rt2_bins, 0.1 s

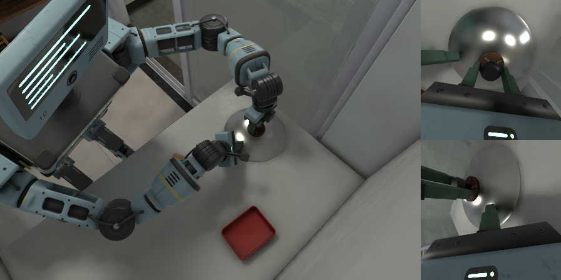R 549 254 37, 20 71 -67, 50 -66 -56, 0. L 571 339 68, -1 0 -100, 26 97 -1, 48. Base. Camera 706 -201 976, -24 40 -89, 87 50 -1

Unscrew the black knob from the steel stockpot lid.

0 128 128 128 128 128 128 255 128 128 128 128 128 132 143 128 128 128
